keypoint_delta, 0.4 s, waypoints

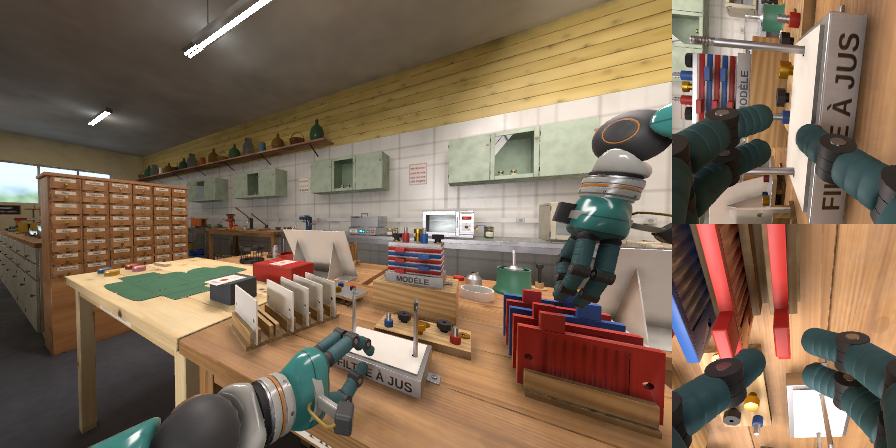R 364 114 350, -22 97 14, -51 1 -86, 21, tips 0 -20 146, 12 18 147, -12 18 147. L 40 229 360, 70 11 70, -5 99 -12, 13, tips 0 16 145, 12 -15 147, -12 -15 146. Base. Head 1 1. Camera 292, 0 3 100, 100 0 0

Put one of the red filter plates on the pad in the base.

R495512504503500504498500496t500500500i500500500m500500500 L497477505496524497495498508t500508500i500492500m500492500 B500500500
